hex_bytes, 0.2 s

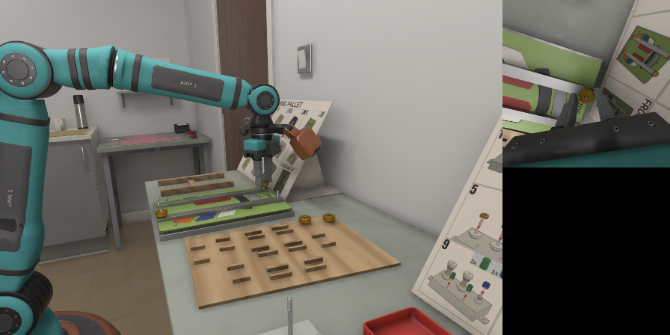R 24 256 899, 0 100 0, 64 0 77, 32. Camera 310, -1 24 97, 100 4 0

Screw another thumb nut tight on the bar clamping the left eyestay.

8008017F8800801CF9CF5
